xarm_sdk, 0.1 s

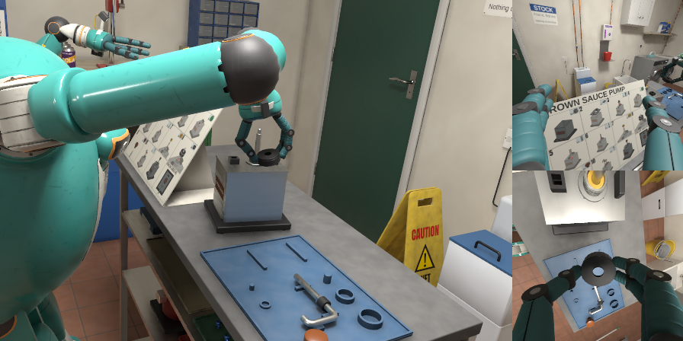R 478 -114 226, 28 3 -96, 95 -13 27, 42, tips 0 -30 145, 12 28 147, -12 30 147. L 302 429 350, 90 -39 -17, -40 -92 -1, 126, tips 0 75 145, 12 -74 147, -12 -74 147. Base. Camera 36 -1004 559, 40 85 -35, 92 -39 10
right.set_servo_cartesian([478.0, -113.8, 226.1, 164.2, -3.6, 83.4])
right.set_gripper_position(282)
right.move_thumb(0.0, -29.9, 145.3)
right.move_index(11.5, 28.4, 146.7)
right.move_middle(-11.5, 29.6, 146.5)
left.set_servo_cartesian([301.8, 428.6, 350.0, -175.4, -80.0, -28.1])
left.set_gripper_position(850)
left.move_thumb(0.0, 75.1, 145.5)
left.move_index(11.5, -74.1, 146.5)
left.move_middle(-11.5, -74.1, 146.5)
base.move(0.0, 0.0, 0.0)

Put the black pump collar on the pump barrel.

right.set_servo_cartesian([491.4, -65.7, 251.9, 170.5, 0.2, 96.7])
right.set_gripper_position(182)
right.move_thumb(0.0, -18.4, 142.6)
right.move_index(11.5, 19.7, 144.8)
right.move_middle(-11.5, 19.9, 144.6)
left.set_servo_cartesian([301.8, 428.8, 349.9, -175.5, -80.0, -28.1])
base.move(-0.1, 0.0, 0.0)
